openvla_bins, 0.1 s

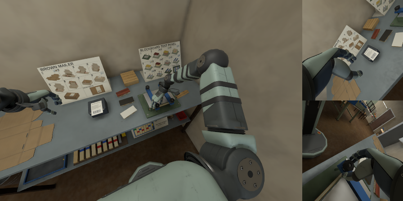R 44 31 715, 0 61 79, -81 47 -36, 43, tips 13 12 104, 20 67 105, 5 67 105, -8 34 56. L -390 28 412, 0 60 80, 23 78 -58, 36, tips 12 -15 104, 20 -63 105, 6 -63 105, -8 -34 55. Base. Head -23 53. Camera 694, 0 -60 -80

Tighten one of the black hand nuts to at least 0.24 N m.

128 128 128 128 128 128 112 128 131 128 128 126 128 128 126 128 128 128 128 128 128 128 128 128 128 112 128 128 128 128 128 128 128 128 128 128 128 128 128 128 128 128 128
